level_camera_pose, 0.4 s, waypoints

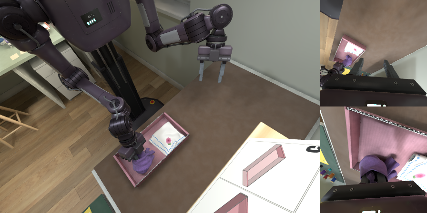R -179 664 144, 16 90 -41, 46 30 83, 16. L 134 464 404, -9 88 -46, 97 -2 -24, 60. Base. Camera 736, -12 84 53, 99 14 0
R455666286516590459546530583016 L534616351491588454597498476060 B500500500

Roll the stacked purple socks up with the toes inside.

R455666283508594468547525585016 L533616351
